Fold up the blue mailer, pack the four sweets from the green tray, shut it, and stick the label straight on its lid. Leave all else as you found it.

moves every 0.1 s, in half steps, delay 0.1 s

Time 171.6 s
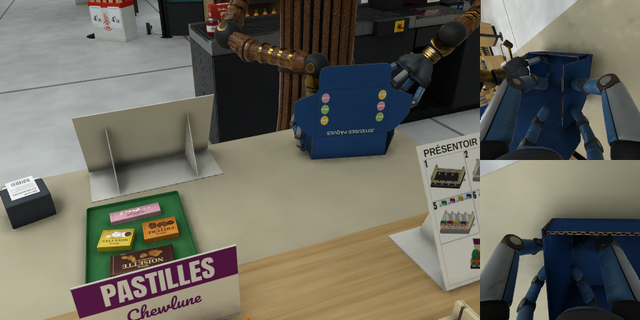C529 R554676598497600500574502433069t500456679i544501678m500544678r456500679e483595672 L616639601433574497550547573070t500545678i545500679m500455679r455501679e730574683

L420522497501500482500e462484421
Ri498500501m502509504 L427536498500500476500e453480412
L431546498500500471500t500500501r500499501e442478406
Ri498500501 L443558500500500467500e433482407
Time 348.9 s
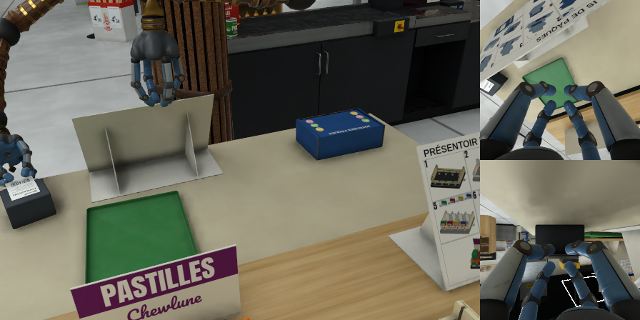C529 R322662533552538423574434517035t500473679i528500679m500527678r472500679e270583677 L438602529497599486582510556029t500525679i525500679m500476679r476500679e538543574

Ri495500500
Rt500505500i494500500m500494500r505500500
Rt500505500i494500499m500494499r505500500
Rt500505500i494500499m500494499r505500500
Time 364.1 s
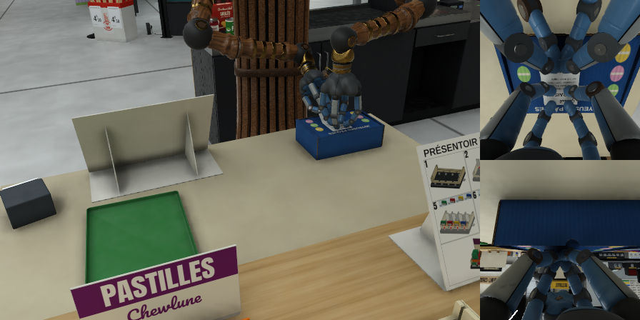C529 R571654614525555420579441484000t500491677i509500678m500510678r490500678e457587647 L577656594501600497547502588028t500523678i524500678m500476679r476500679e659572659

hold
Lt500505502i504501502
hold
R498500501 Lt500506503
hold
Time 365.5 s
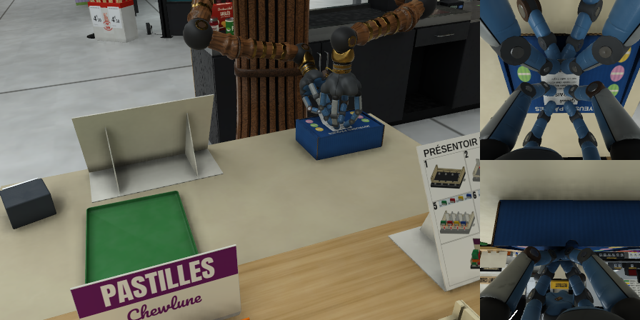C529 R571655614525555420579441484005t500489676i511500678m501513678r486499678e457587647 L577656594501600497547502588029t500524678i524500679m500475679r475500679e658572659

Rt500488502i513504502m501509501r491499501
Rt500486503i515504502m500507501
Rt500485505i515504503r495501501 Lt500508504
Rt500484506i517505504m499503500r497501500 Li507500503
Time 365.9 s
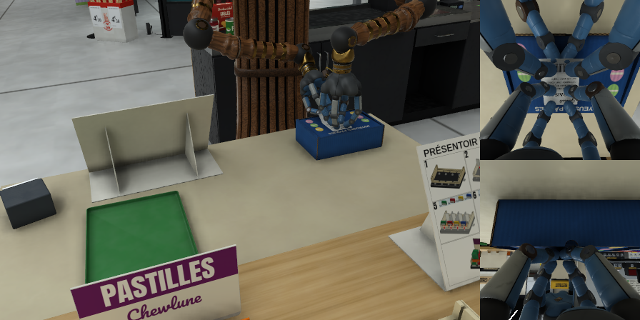C529 R572655613525555420579441484016t500485674i514499676m503521679r479497678e457587647 L577656594501600498547502588029t500524679i524500679m500475679r475500679e658572659

R494496507t500483507i517504505m499502500 Li508500503
R493492510t500482507i519504505m499503500r497501500
R491490515t500482507i519505505 Lt500509504
R487494515498502501500
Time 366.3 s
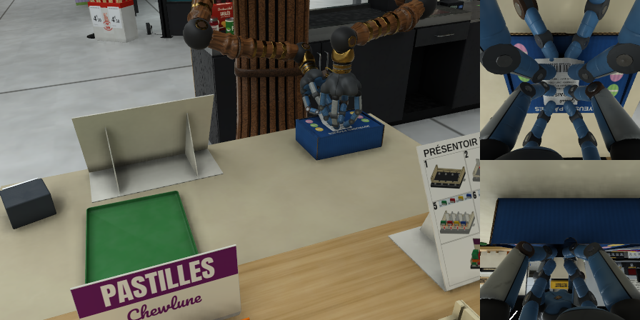C529 R572653614525555420579441484029t500476678i525502678m502524679r476498678e457587647 L577656594501600498547502588029t500524679i524500679m500475679r475500679e658572659

R484496518t500497501i503498500m499498499r501501499 Lm500499501
R485496520t500506497i493497497m499492496r508501496 Lt500509504
R484494533i492496497m499493497r507501497 L503518501i506499503
R487494543t500505498i494497499m499499500r501501500e497504503
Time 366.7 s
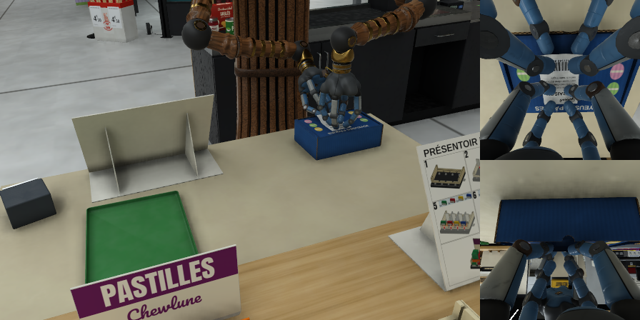C529 R570652617525554420579440484033t500470680i530503679m501523678r477499677e456587648 L577656594501600498547502588030t500525679i526501679m500475679r475500679e658572659

R491494537500500500500t500499500i500499501m500507502r494500502e499502503
R495496518t500497501i503499502m500509503r492500503 Li505498503
R497500503
Rm500503501
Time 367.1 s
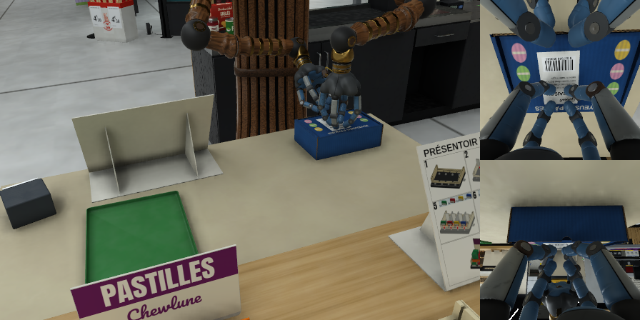C529 R568651624525554420579440484029t500474678i526500678m500523677r477500677e455588648 L577656594501600497547502588030t500525679i526501679m500475679r475500679e658572659

hold
Li505497502
hold
R501500502 Li504497502
hold
R501500502
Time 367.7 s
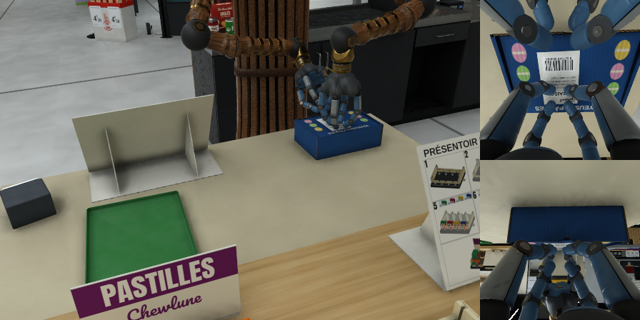C529 R568651624525554420579441484036t500472679i528500679m500527679r473500679e455588648 L577656594501600498547502588030t500525679i526501679m500475679r475500679e658572659

Li504496502
hold
R493496503t500497500i503500500m500503500r496500500 L503514501i503496502
R467486519506498499500t500491500i509500500m500509500r491500500 L503498501t500509503
R441474525513498499500t500489500i512500500m500512500r488500500e431476498 L502486504t500512503i506496502m500496500r497500500
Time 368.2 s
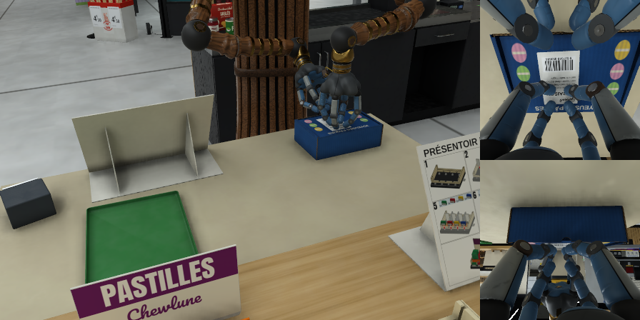C529 R568651624525554420579441484037t500472679i528500679m500528679r472500679e455588649 L577656594501600497547502588030t500525679i526501679m500475679r475500679e658572659

R424466506521496497500i509500500e402452497 L495484518t500516501i511498501m500491500r491500500
R417462487529492496500t500496500e379430500 L489486529t500510498i510502498m500488499r487500500
R415462477532492494500e371414506 L487490534t500502497
R416464475534492493500 L488496536t500497498i503503499m500495500
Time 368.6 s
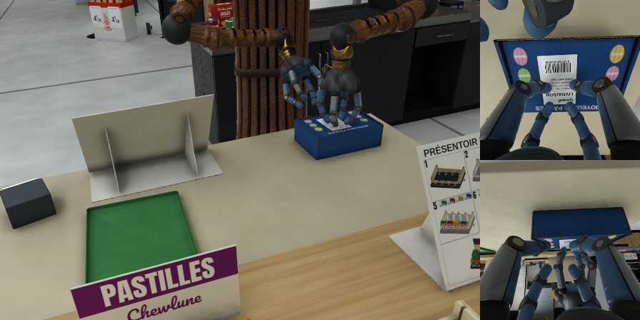C529 R553645626529565430578442478059t500461679i539500679m500539679r461500679e435579648 L576654597501600496547503588054t500541681i535497680m500467679r468500679e660572660

R418466474535492495500 L488502541497500499500t500496499
R418464474535492495500 L488508541495500498500i500501500
R415464473535490495500e410374524 L493514527
R425466475531492495500e428374520 L496518511
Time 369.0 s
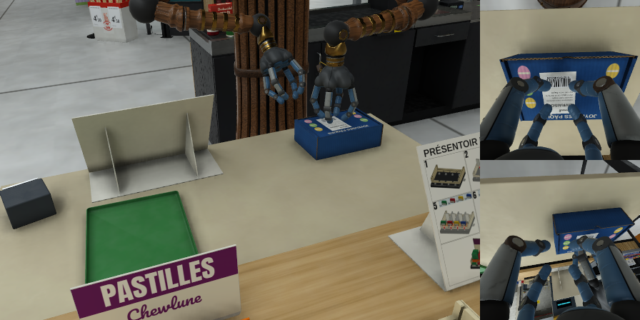C529 R538639621534578447578445469060t500460679i539500679m500540679r460500679e409559653 L574654605502600495547504588056t500538679i538500679m500462679r462500679e662574663

R456478485518496496500e464424512 L499520503
R487492495e490472502 L500518500
Re501494497
L500512500t500501501
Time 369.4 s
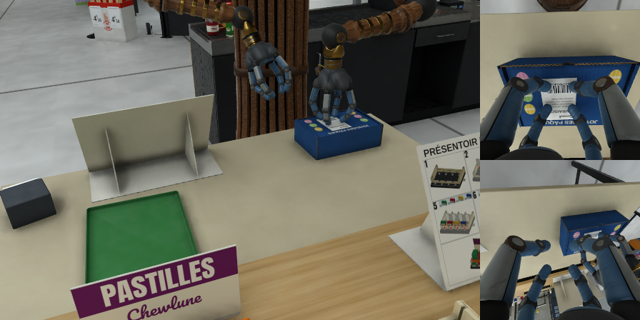C529 R525634618539584463577448463060t500460679i539500679m500540679r460500679e400542656 L573656607502600494547504588055t500537678i538500678m500462679r462500679e661575664

L500498500
L503486492
R499498503 L512484464500500500500t500501501i500500501e495480485
L518492443503500503500e487480477
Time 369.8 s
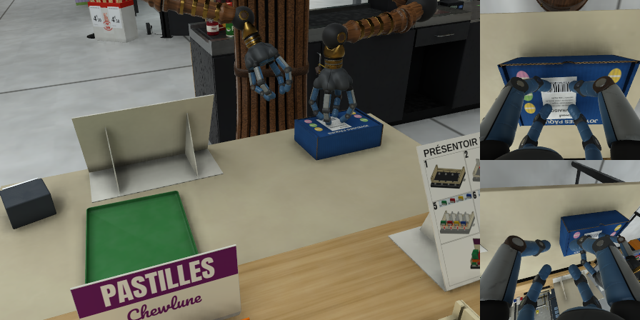C529 R525634617539585463578449463060t500460679i539500679m500540679r460500679e400542656 L574655606502600495547504588056t500538679i538500679m500462679r462500679e661575663

L511504462
L504514489500500500500t500500499
L501516502
L500518504
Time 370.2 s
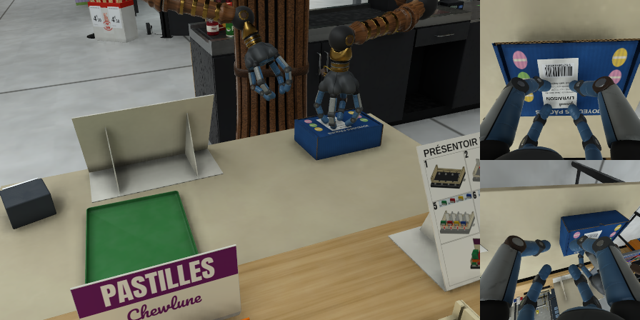C529 R525634617539585463578449463060t500460679i539500679m500540679r460500679e400542656 L576656598501600497547502588056t500538679i538500679m500462679r462500679e660573660

hold
Lt500500501
Lt500499500i496500499m500504499r504501499
Lt500495498i491500497m500509497r509500497
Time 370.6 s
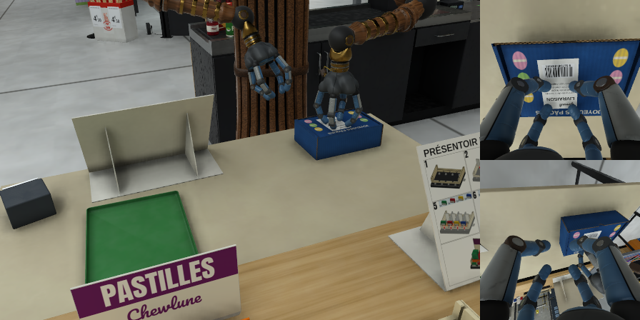C529 R525634618539584463578449464060t500460679i539500679m500540679r460500679e400542656 L576656598501600496547503588056t500538678i537500678m500462679r462500678e660573661

Lt500493497i488500495m500513495r512500495
Lt500494498i491500497m500509497r508500497
Lt500497500i497500499m500503499r503500499
L498502501t500508504i513500504m500487504r488500504
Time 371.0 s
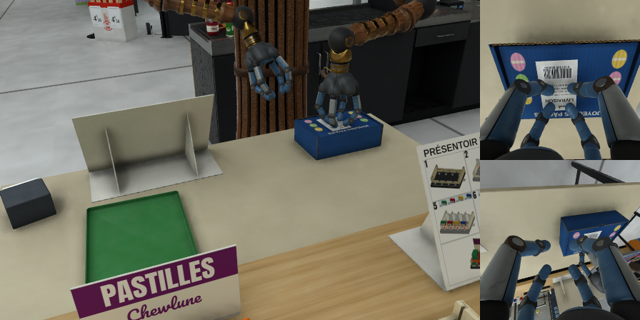C529 R525634618539585463578449464060t500460679i539500679m500540679r460500679e400542656 L576657598501600498547501588040t500533675i527500675m500473675r472500675e659573660

L500468500t500510504
L506434508t500510504
L525428526495500504500t500503501e541470523
L543442542493500508500t500499500e559478548
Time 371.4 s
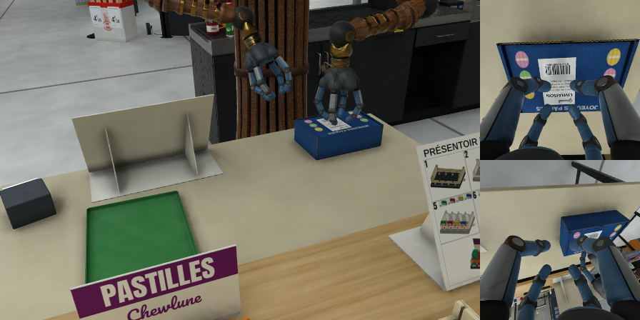C529 R525634617539585463578449463060t500460679i539500679m500540679r460500679e400542656 L577650598501600497547502588060t500541679i538500678m500462678r461500678e661571660

L558456555493498510500t500498499e569490570
L564462559493498510500
L566466558493500510500
L566466558493500510500
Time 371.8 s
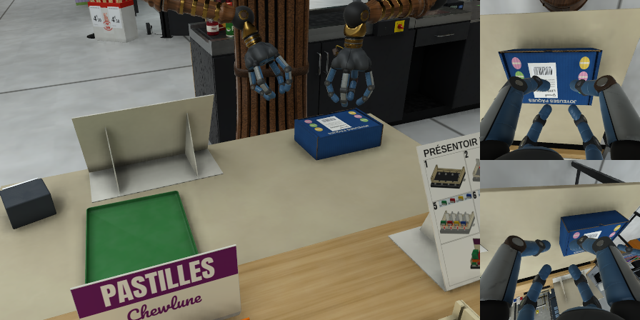C529 R525634618539585463578449464060t500460679i539500679m500540679r460500679e400542656 L588639609495599491546511588060t500540679i540500678m500461679r460500678e677567676

L565466560493498510500
L563466561493498510500e553486608
L565466560495500509500e544484605
L558468555494500507500e535488601
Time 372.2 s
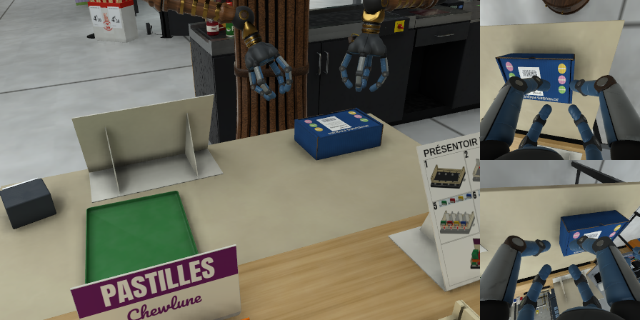C529 R525634618539585463578449463060t500460679i539500679m500540679r460500679e400542656 L603632621487598484544520588060t500540679i540500678m500461679r460500678e691566701

L532482532
L507494510501500502500
hold
hold
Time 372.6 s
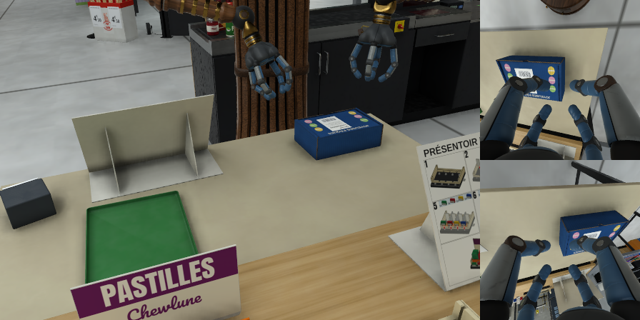C529 R525634618539585463578449463060t500460679i539500679m500540679r460500679e400542656 L611627629484597481543524587060t500540679i540500678m500461679r460500678e696564715

L498500501
hold
hold
hold
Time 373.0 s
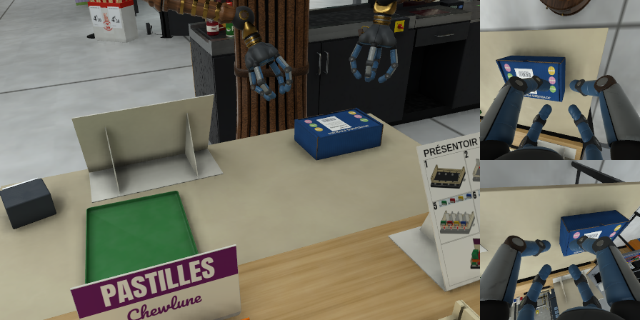C529 R525634617539585463578449463060t500460679i539500679m500540679r460500679e400542656 L611628628484597482543523587060t500540679i540500678m500461679r460500678e696564715

hold
hold
hold
hold
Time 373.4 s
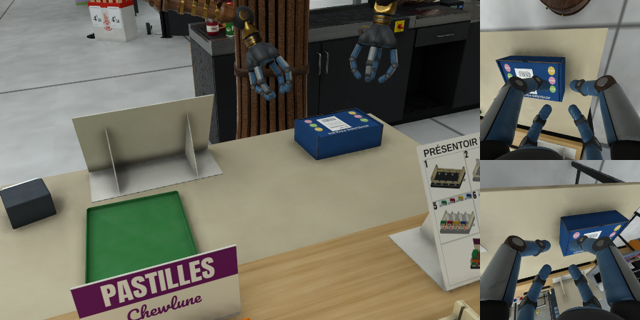C529 R525634617539585463578449463060t500460679i539500679m500540679r460500679e400542656 L611628628484597482543523587060t500540679i540500678m500461679r460500678e695564715

hold
hold
hold
hold
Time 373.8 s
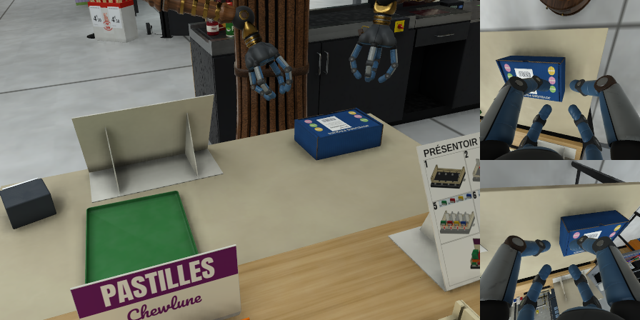C529 R525634618539585463578449463060t500460679i539500679m500540679r460500679e400542656 L611628628484597482543523587060t500540679i540500678m500461679r460500678e695564715

done
